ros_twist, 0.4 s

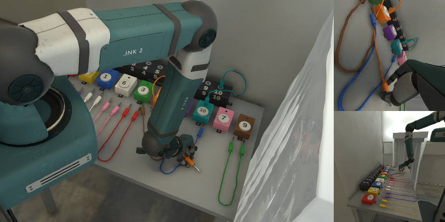R 478 -27 735, 21 -35 -91, 91 41 5, 9, tips 15 31 124, 15 65 125, 6 43 74. Base. Camera -12 -411 1653, 46 48 -75, 79 -60 9

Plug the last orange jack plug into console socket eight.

twist: {linear: {x: -0.002, y: 0.003, z: 0.001}, angular: {x: -0.45, y: -0.28, z: 0.42}}
gripper: {position: 0.000}
thumb: {thumb_x: 0.002, thumb_y: 0.028, thumb_z: -0.009}
index: {index_x: 0.004, index_y: -0.027, index_z: -0.009}
middle: {middle_x: 0.000, middle_y: -0.001, middle_z: -0.012}
cmd_vel: {linear: {x: 0.000, y: 0.000}, angular: {z: 0.000}}
